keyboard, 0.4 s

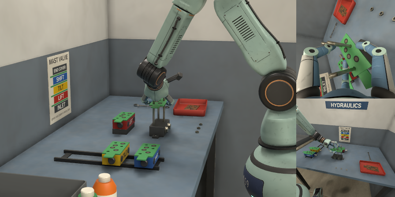R 43 364 1654, 13 52 85, -10 86 -51, 59, tips 0 -37 147, 33 18 147, -33 19 147. Base. Camera 505, 0 22 98, 100 0 0

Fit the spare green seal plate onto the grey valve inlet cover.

> f47 x15 index -2 1 -1 middle 1 0 -1
